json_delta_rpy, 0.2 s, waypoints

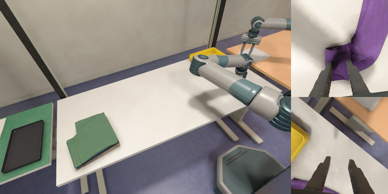R 642 -323 128, 0 0 -100, -91 -41 0, 44. L 486 -66 33, 10 -15 -98, 54 -82 18, 34. Base. Camera -35 863 886, 65 -27 -71, -46 -88 -9

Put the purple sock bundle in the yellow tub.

{"right": {"position": {"x": -0.3, "y": 0.1, "z": 0.2}, "rotation": {"roll": -0.1, "pitch": -0.5, "yaw": 0.3}}, "left": {"position": {"x": -12.9, "y": 21.5, "z": 20.2}, "rotation": {"roll": -7.4, "pitch": -5.0, "yaw": 0.4}}, "base": {"forward": 0.0, "left": -0.8, "turn_left": 0.0}}
